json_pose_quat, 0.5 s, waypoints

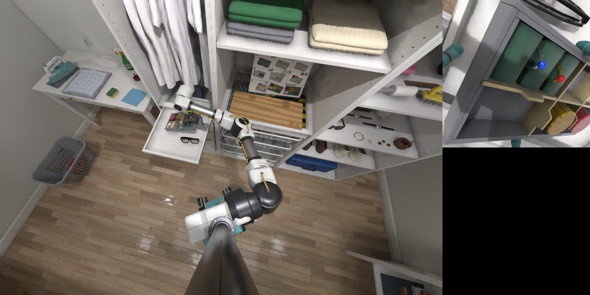R 683 -11 86, 2 5 -100, 53 85 5, 166, tips 0 -85 200, 80 46 197, -80 45 197. Base. Camera 43 -24 1026, 37 -13 -92, -33 -95 0
{"arm": {"position": [0.683, -0.011, 0.086], "rotation": [0.001, 0.275, 0.961, 0.025], "gripper": 0.166, "thumb": [0.000, -0.085, 0.200], "index": [0.080, 0.046, 0.197], "middle": [-0.080, 0.045, 0.197]}, "base": [0.000, 0.000, 0.000]}

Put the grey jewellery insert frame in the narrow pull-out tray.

{"arm": {"position": [0.686, -0.009, 0.070], "rotation": [0.005, 0.278, 0.960, 0.032], "gripper": 0.150, "thumb": [0.000, -0.086, 0.200], "index": [0.052, 0.039, 0.203], "middle": [-0.053, 0.039, 0.203]}, "base": [0.000, -0.001, 0.001]}
